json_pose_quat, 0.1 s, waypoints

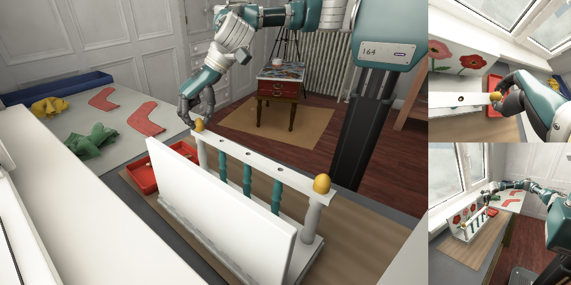R 608 -260 210, 0 0 -100, 85 -52 0, 19, tips 15 30 124, 24 65 126, 6 63 125, -11 43 56, -22 41 51. Base. Camera 952 134 484, -59 -59 -55, -68 73 -5
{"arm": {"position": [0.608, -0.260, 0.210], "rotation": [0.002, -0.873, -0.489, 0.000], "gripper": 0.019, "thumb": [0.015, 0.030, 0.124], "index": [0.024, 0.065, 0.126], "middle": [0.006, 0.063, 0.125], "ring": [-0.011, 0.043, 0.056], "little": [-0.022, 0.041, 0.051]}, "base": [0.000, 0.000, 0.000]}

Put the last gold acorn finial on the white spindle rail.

{"arm": {"position": [0.609, -0.260, 0.210], "rotation": [-0.003, -0.932, -0.362, -0.001], "gripper": 0.005, "thumb": [0.016, 0.035, 0.123], "index": [0.024, 0.062, 0.125], "middle": [0.006, 0.061, 0.124], "ring": [-0.011, 0.043, 0.055]}, "base": [0.000, -0.001, 0.000]}
